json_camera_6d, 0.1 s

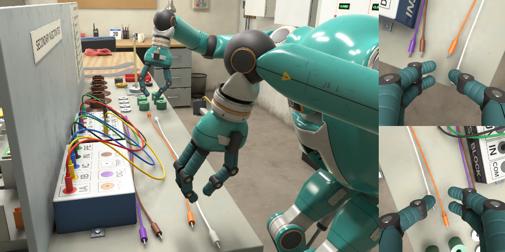R -120 -109 1114, -18 98 11, -98 -17 -8, 17, tips 0 -18 145, 12 16 147, -12 16 147. L 18 105 569, -28 85 45, 86 1 50, 17, tips 0 18 145, 12 -16 147, -12 -16 147. Base. Camera 1189, 1 -94 -34
{"right": {"position": [-0.120, -0.109, 1.114], "rotation": [0.060, 0.118, -0.991, -0.982, -0.171, -0.080], "gripper": 0.017, "thumb": [0.000, -0.018, 0.145], "index": [0.012, 0.016, 0.147], "middle": [-0.012, 0.016, 0.147]}, "left": {"position": [0.018, 0.105, 0.569], "rotation": [-0.421, -0.530, 0.736, 0.864, 0.013, 0.504], "gripper": 0.017, "thumb": [0.000, 0.018, 0.145], "index": [0.012, -0.016, 0.147], "middle": [-0.012, -0.016, 0.147]}, "base": [0.000, 0.000, 0.000]}

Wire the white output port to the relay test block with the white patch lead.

{"right": {"position": [-0.113, -0.091, 1.138], "rotation": [0.174, 0.264, -0.949, -0.983, -0.005, -0.182], "gripper": 0.017, "thumb": [0.000, -0.017, 0.145], "index": [0.012, 0.017, 0.147], "middle": [-0.012, 0.017, 0.147]}, "left": {"position": [0.036, 0.125, 0.568], "rotation": [-0.316, -0.400, 0.860, 0.945, -0.054, 0.321], "gripper": 0.017, "thumb": [0.000, 0.017, 0.145], "index": [0.012, -0.016, 0.147], "middle": [-0.012, -0.016, 0.147]}, "base": [0.000, 0.000, 0.000]}
